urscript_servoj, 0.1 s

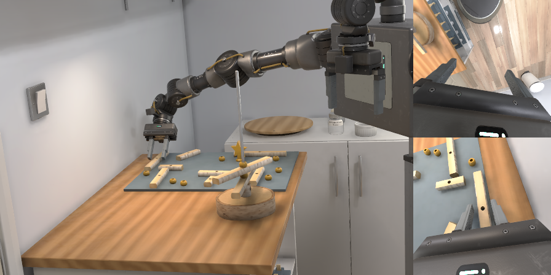R joints 77 59 -123 28 -18 74 -129, 557 -646 33, 39 59 -70, 83 -55 0, 39. L joints 146 42 -109 139 -71 42 -153, 341 259 322, 0 0 -100, -34 94 0, 110. Torso joints 743. Base. Camera 1093 1413 611, -32 -92 -24, -93 35 -8
servoj([1.3369, 1.0233, -2.1408, 0.4866, -0.3062, 1.2951, -2.2573]) # right
rq_move(164) # right
servoj([2.5559, 0.7410, -1.9016, 2.4317, -1.2419, 0.7282, -2.6688]) # left
rq_move(0) # left
set_torso([0.743])
set_base([0.000, 0.000, 0.0000])

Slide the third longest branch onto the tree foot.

servoj([1.3155, 1.0152, -2.1268, 0.4706, -0.2938, 1.2965, -2.2523]) # right
set_base([0.000, 0.000, 0.0002])
